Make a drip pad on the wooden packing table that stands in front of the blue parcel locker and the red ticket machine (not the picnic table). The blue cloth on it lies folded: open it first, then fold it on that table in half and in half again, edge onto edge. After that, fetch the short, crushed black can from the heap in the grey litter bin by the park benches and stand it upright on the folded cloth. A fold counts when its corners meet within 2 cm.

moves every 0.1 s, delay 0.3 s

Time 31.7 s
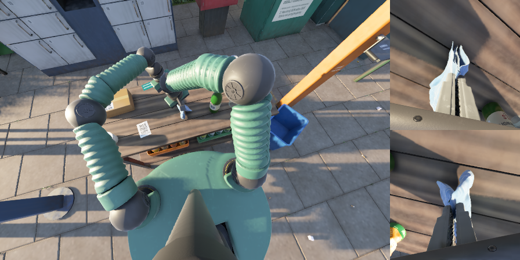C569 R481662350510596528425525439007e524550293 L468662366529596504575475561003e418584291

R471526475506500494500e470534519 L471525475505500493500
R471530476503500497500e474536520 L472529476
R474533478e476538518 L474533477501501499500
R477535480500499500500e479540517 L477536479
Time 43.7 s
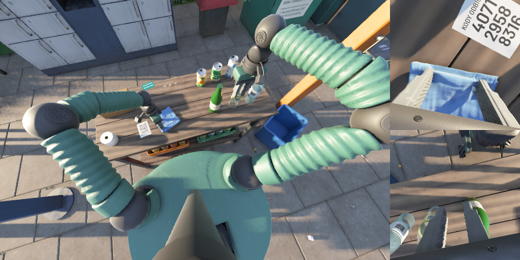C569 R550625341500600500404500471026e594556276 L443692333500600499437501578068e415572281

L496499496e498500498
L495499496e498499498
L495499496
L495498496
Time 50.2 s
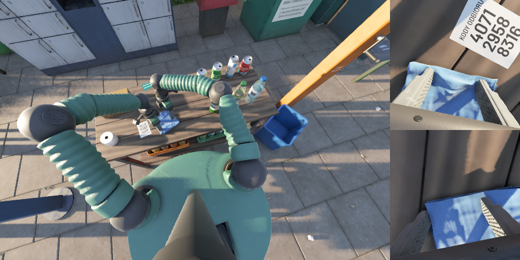C569 R457692352502599488564490424080e527609331 L440693331500600500437500577067e414571279

hold
hold
hold
hold
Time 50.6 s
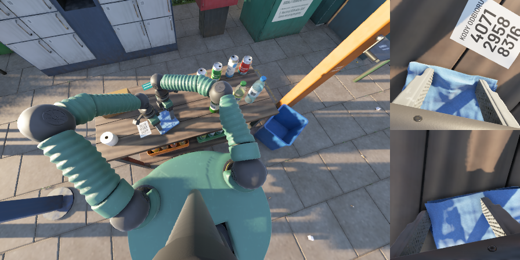C569 R457693352502599488564490424080e527609331 L440693331500600500437500577067e414571279

hold
R501500498500500499500
R501500499500501499500
R503500499
R504500500500500499500
R505500501
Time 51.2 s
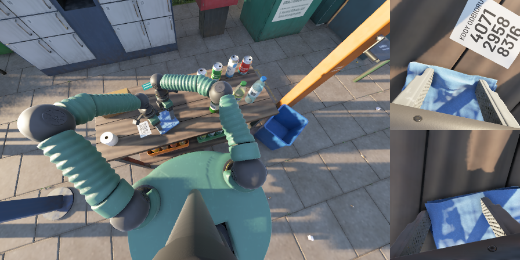C569 R457693352502599489564490424080e527608331 L440693331500600500437500577067e414571279

R505500502
R506500502
R506500501
hold
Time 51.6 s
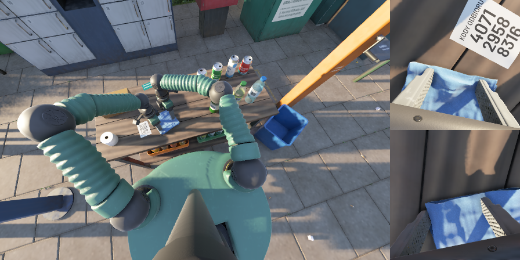C569 R458693352503599489563490423080e527608331 L440693331500600500437500577067e414571280

hold
hold
R502501501
R503501502499501500500 L501500500
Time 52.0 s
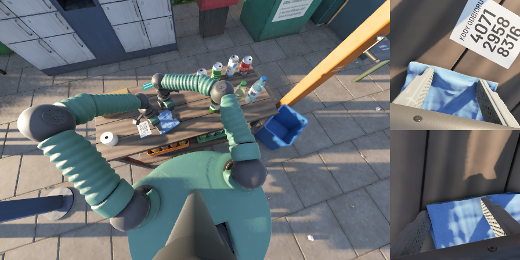C569 R460693353503599489564490423080e529608332 L440693331500600500437500577067e414571280

R504501502
R505501503
R505501503
R505501503
R505501503
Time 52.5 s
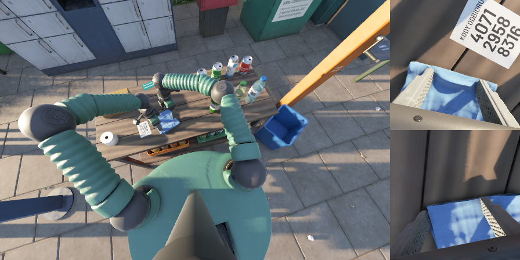C569 R460693354502599488563490423080e529608332 L440693332500600500437500577067e414572280

R505501503
hold
hold
hold
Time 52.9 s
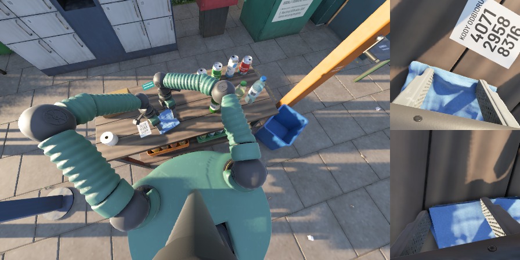C569 R461693355502599488563490423080e530608332 L440693332500600500437500577067e414572280

hold
hold
L501499500
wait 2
R504501500500500499500 L501499500
R506502499
R506502498
R506501497
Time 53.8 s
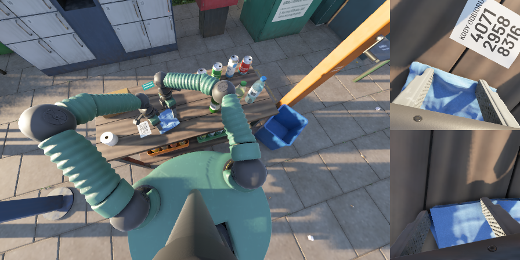C569 R462693355502599489563490423080e530608332 L440693332500600500437500577067e414572280

R506501496499500498500
R505501496
R504501497
hold
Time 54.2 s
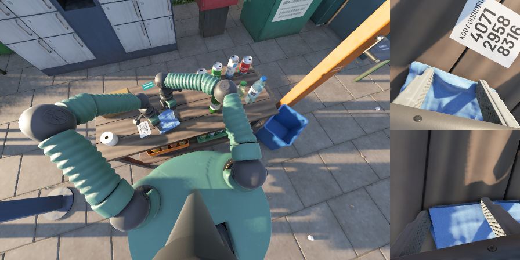C569 R463693355502599489563490423080e532607332 L440693332500600500437500577067e414572280

R503502498
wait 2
R502499498
R502497499
R500494501
R498491503
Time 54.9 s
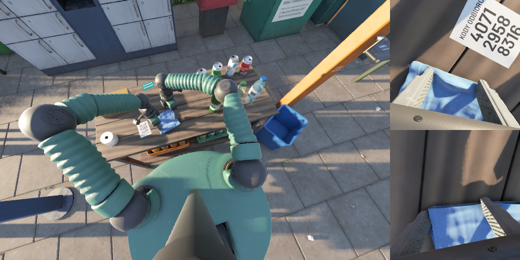C569 R463693354503599489563490423080e532607332 L440693332500600500437500577067e414572280

R495489504 L501499499
R494490505
R496493503
hold
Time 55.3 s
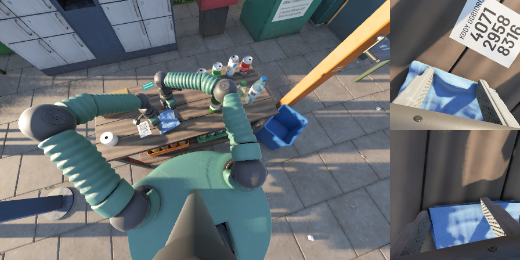C569 R463691354504599488563489423080e531606332 L440693331500600500437500577067e414572280

hold
hold
L500480499
L499461498500499501500
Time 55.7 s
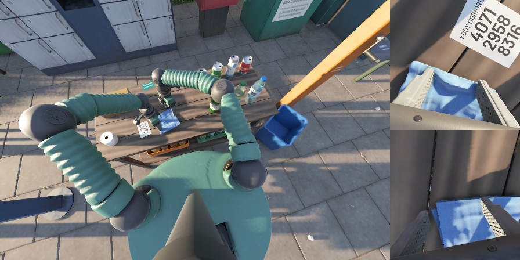C569 R461688356504599488563488423080e529606331 L441693331500600500437500577067e414572280

L492449492500492501500
R501498499500499501463 L484445483500484500500
R500499501501496501500 L475446475500477500500e501466454
R500501503502493501500 L469448470500472500500
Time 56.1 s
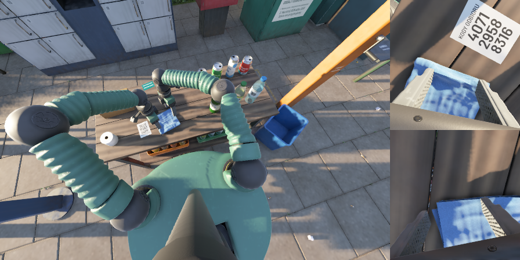C569 R461689356504599488563488423080e529606331 L440683331500600500435500576067e415567276

R499502504503489500500 L465450468500469500500
R499502504504487501500e499503500 L465450468499469499500
R499501504504486501500e500503500 L466450467499469499500
R500501505504486501500e501502500 L466450467499469500500
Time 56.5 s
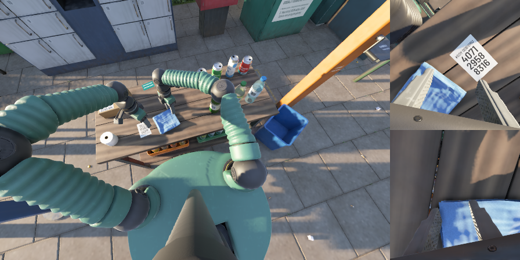C569 R461689357503599490569490428043e529606331 L429661321499600501413499550067e417552257

R500501505503487501500e500503500 L466450467499469500500
R501501504503490501500 L467451469499470500500
R501500502502495501500 L471457472499473500500
L477465477499478500500
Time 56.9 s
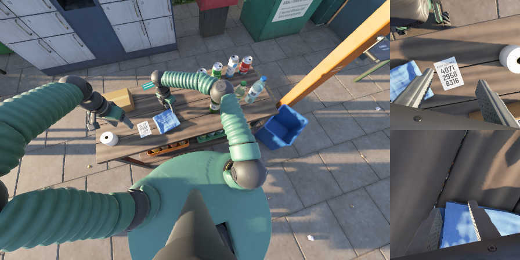C569 R460690359504600496582494443043e528607331 L415641308500600501400499508067e431541239

L487479486499487500500
R500498499500500500500 L496491494
hold
hold
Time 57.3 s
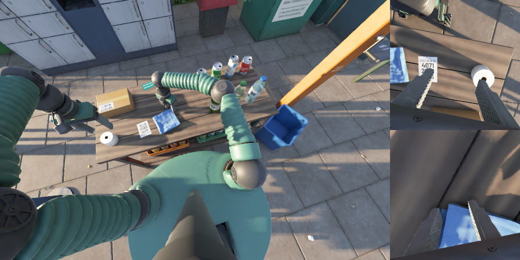C569 R460691360503600498586496449043e529607332 L403625298500600501404500473067e446537235

hold
L501498498
R501499499
R502501499
R503503498
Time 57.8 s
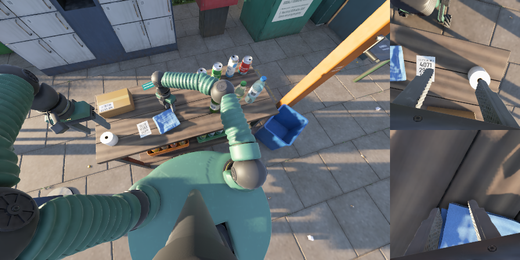C569 R460691360503600498586496449043e529607331 L403624297500600500404500471067e447537235

R503504498
R502504498
R501505499
R501505499
R501504499
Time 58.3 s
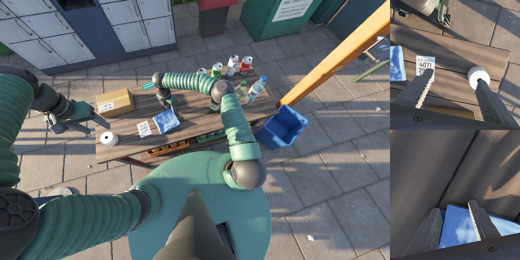C569 R461692360503600498586496449043e529608332 L403624297500600500404500471067e447537235

R501499500
hold
hold
R501499499
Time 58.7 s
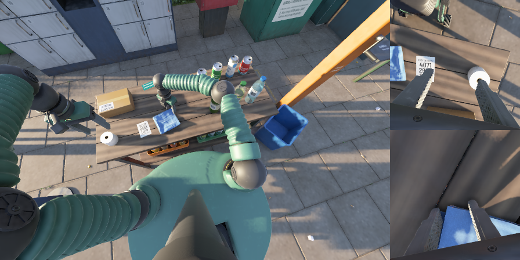C569 R461693360503600498586497449043e529608332 L403624297500600500404500471067e447537235

hold
hold
R500500499500499499500
R500500499499499498500
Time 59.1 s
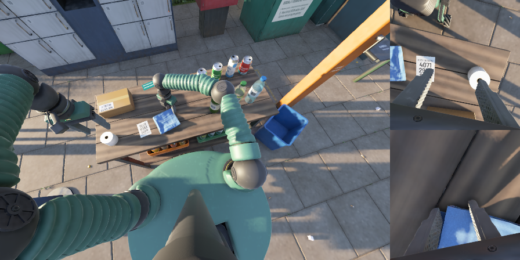C569 R461693360503600498586496449043e529608332 L403624297500600500404500471067e447537235

hold
hold
R501501499
hold
hold
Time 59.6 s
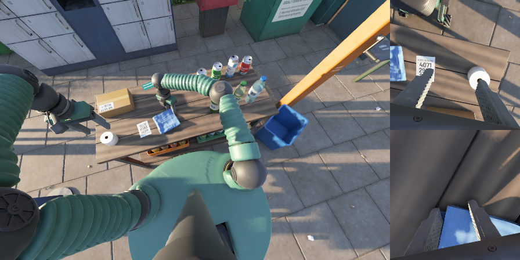C569 R460693360505600497586494450043e527608331 L403624297500600500404500471067e447537235

R501502499500500501500
R501503499501501501490
hold
R501503499
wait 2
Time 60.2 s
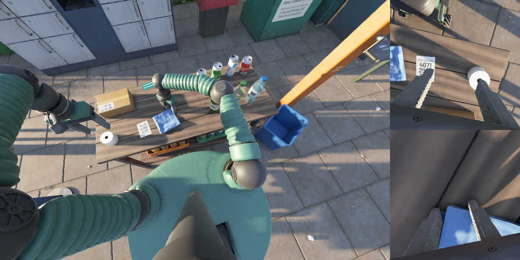C569 R460693360503600498586496449042e528608332 L403624297500600500404500471067e447537235

hold
hold
R501504500499500499496
hold
hold
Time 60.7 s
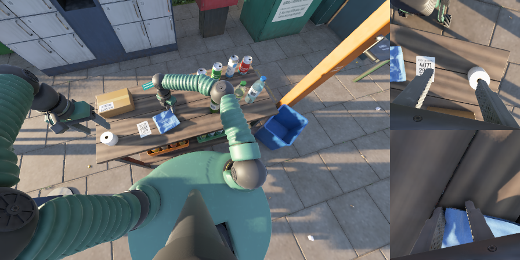C569 R460693360504600498586496449033e528608332 L403624297500600500404500471067e447537235

hold
R502505500
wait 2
R502501500500500499500
R502497500500499499530
R500488501
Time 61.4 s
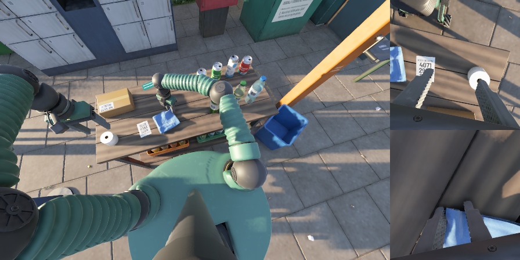C569 R460693360504600497586495449030e528608332 L403624297500600500404500471067e447537236

R499479502
R499476503
R500480503
R500487502
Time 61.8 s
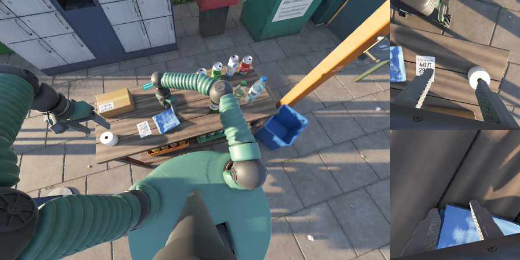C569 R460689360505600497586494450060e527606331 L403624297500600500404500471067e447537235

hold
hold
hold
R501501500500495500476
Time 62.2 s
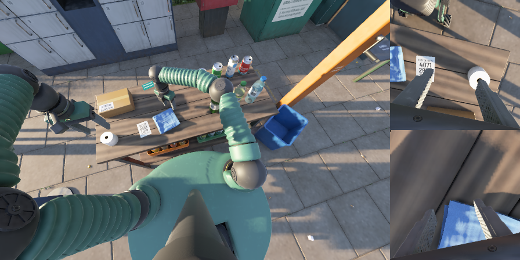C569 R460684361505600497586494450060e527603330 L403624297500600500404500471067e447537235

R500503500500488501500e501507501
R499506501501482502500
R499507502501479502500
R499507502501479502500
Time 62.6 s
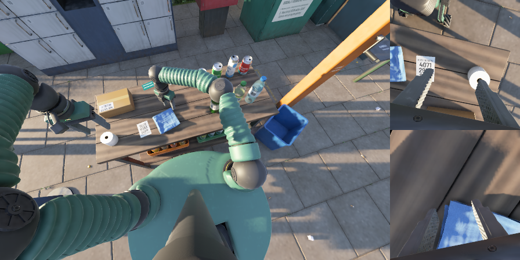C569 R460685362505600497590495457039e527604331 L403624297500600500404500471067e447537235

R499506501500479502500
R500507501500478502500
R499507502501478502500e503508501
R499505502501482502500e504509501
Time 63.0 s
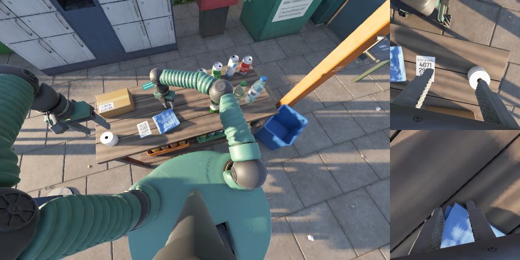C569 R459688362503600499599497486036e527606331 L403624297500600500404500471067e447537235

R500503501500486502500
R500501500500491501500
hold
hold
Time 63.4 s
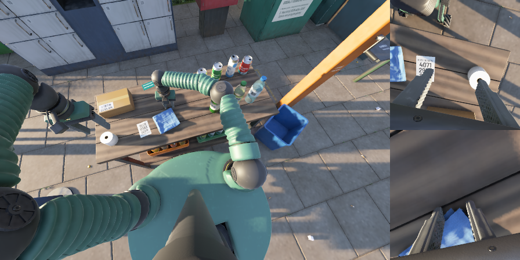C569 R458691363500600500599500511036e528608331 L403624297500600500404500471067e448537235

R501499499
hold
R501500499500500500496
R499501499
R499503499
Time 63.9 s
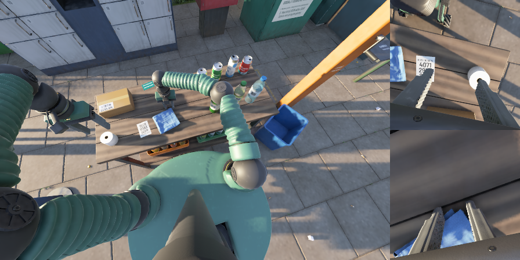C569 R458691363500600500599500516036e528609332 L403624297500600500404500471067e448537235

R500503499500501501500
R501504500
R501504500
R501498499
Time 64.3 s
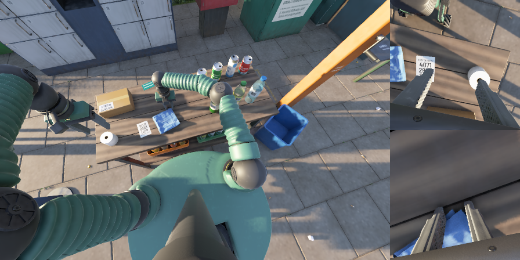C569 R458693363500600500599500516032e528610331 L403624297500600500404500471067e448537235

hold
hold
R501499500
hold
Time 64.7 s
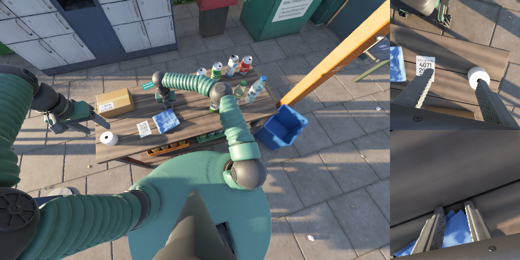C569 R457693363499600500599501515032e528610332 L403624297500600500404500471067e447537235

hold
R500500499500499498500
R500501499501499496500
hold
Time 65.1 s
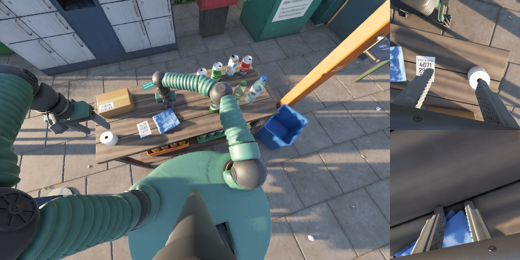C569 R457693364499600500599501515032e528610332 L403624297500600500404500471067e447537235

hold
hold
R502502500
R502503501499500501493
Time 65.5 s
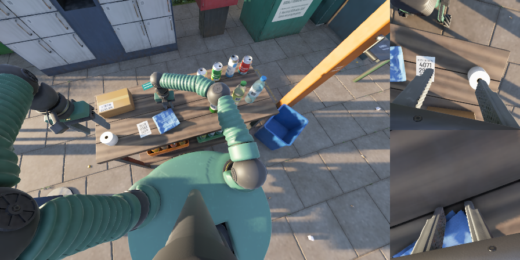C569 R457693364503600501599497516032e525610331 L403624297500600500404500471067e447537235

hold
R502503500500500500493
hold
hold
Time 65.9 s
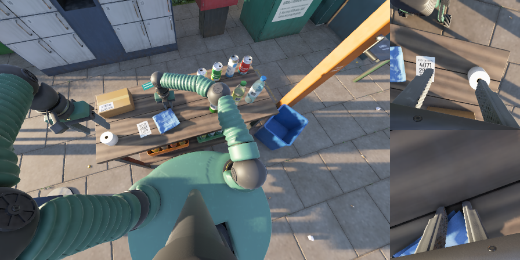C569 R457693364502600500599499516025e526610331 L403624297500600500404500471067e447537235

hold
R501501500
R501500500501500499500
R501496499
R502491499501502500540
R504486497500508500540
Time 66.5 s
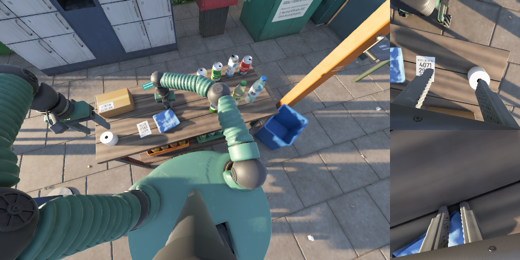C569 R457693364502600500599498517019e525610331 L403624297500600500404500471067e447537235

R505484493500515500539
R506484491500520499500
R507484491500521499500e506493501
R507484492500520499500
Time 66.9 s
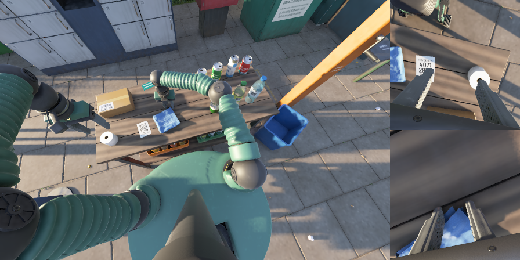C569 R458690363503600500600497509043e527608331 L403624297500600500404500471067e448537235

R506486492500518500500
R504491495500511500500
hold
R501498499
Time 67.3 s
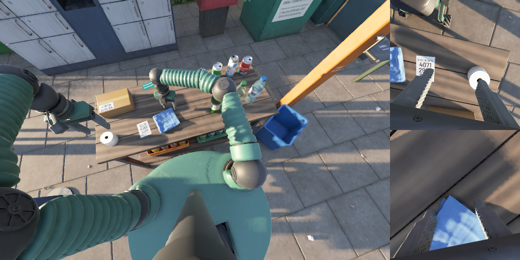C569 R461683359504600500597496477060e530603331 L403624297500600500404500471067e447537235

hold
R500498499500500500500
R502498499497504502500
R504497500492509506500
R506496501488514509500
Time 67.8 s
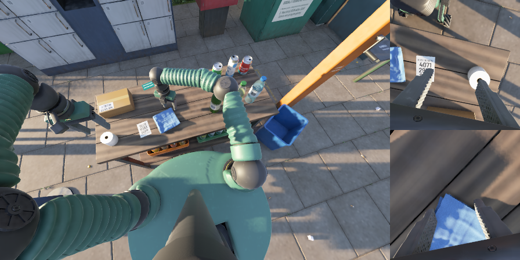C569 R461682359504600500596496473060e531602331 L403624297500600500404500471067e447537235

R506495502485516512500
R506495501483517513500
R507494501483518513500
R507494501484519512500
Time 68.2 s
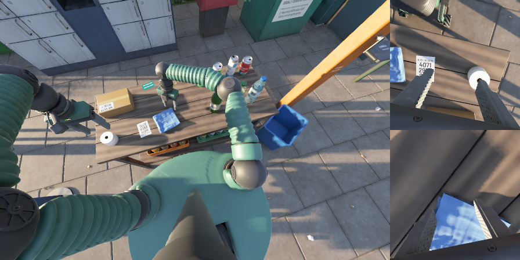C569 R462682359494599487591500459060e535604332 L403624297500600500404500471067e448537235

R506494502484518512500e525521501
R505493502484517512500e523523500
R505494502486515511500
R504495502490511508500
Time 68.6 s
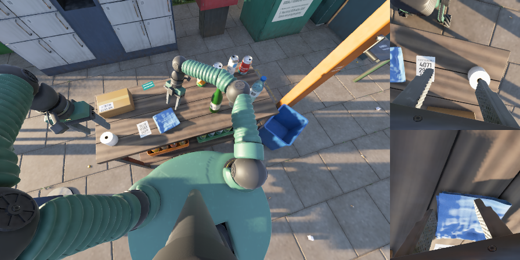C569 R464680360471590469577503436060e545610334 L403624297500600500404500471067e447537235

R502496500495505504500
hold
hold
hold
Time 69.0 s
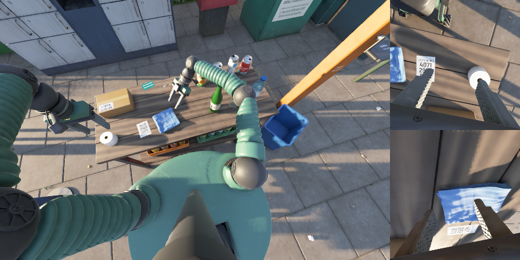C569 R466678361453579461563500423060e554617334 L403624297500600500404499471067e447537235

R500499499
hold
R500499499
R499499499
hold
R500499499
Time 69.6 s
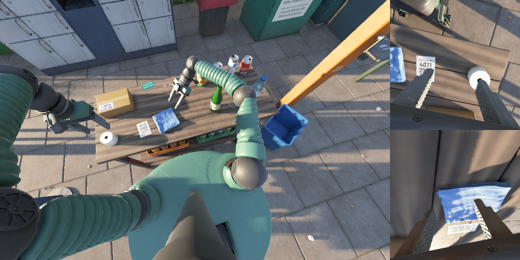C569 R466678361452579461563500423060e554618334 L403624297500600500404499471067e447537235

hold
hold
R504487497499507497524
R508473496498515494500
R513456495498522491500e528465494
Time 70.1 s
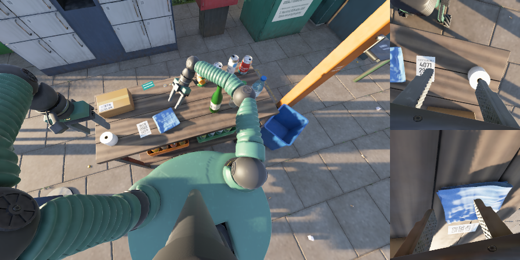C569 R466678361452579461563500423060e554618334 L403624297500600500404499471067e447537235

R516446494497528489500e530455489
R518441494496531488500e524446485
R518440494495532488500e516443481
R518440494495532488500e509444478
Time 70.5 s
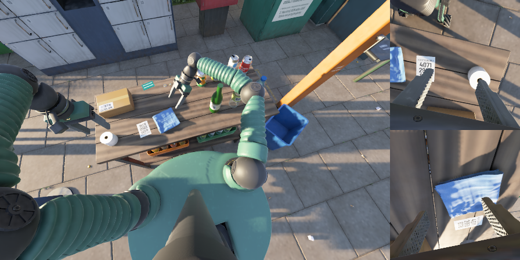C569 R468668360452582468547494412084e562609332 L403624297500600500404500471067e447537234

R519442493495532488500e503446475
R527450491496530488500e505451471
R538461489496529488500e510457467
R552476487496528489500e520465464
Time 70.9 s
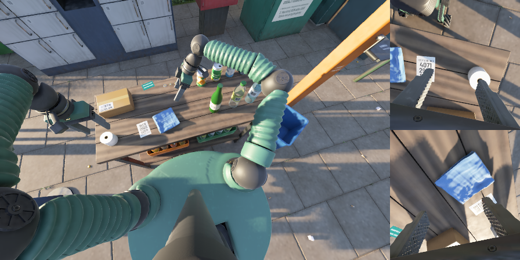C569 R476644358456589486501484401084e570585324 L403624297500600500404499471067e447537235

R563488485496526489500e526472460
R568494484496526490500
R569495484496526490500
R569495483495526489500
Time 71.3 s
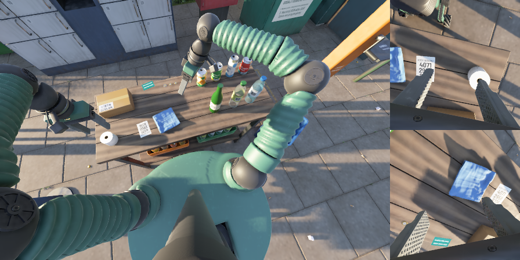C569 R491628355468595498457483411084e576566310 L403624297500600500404500471067e447537235

R568494482495525489500e512484459
R568493482496525489500e510488461
R566494483496525490500e506489464
R554495486497520491500e502491473
